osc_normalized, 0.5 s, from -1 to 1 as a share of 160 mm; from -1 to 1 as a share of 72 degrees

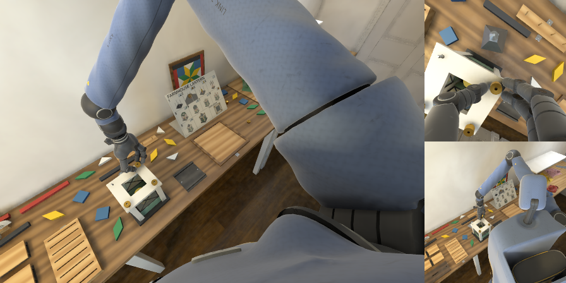R 670 106 209, 0 -1 -100, 76 -64 1, 27, tips 0 -26 176, 15 23 178, -15 23 178. Base. Camera 129 -33 901, 58 -26 -77, -40 -91 0

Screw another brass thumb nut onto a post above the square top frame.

[-0.002, -0.009, 0.001, -0.001, -0.001, 0.510, 0.65, 0.000, 0.000, 0.000, 0.000, 0.000, 0.000, 0.000, 0.000, 0.000, 0.000, 0.000, 0.000]
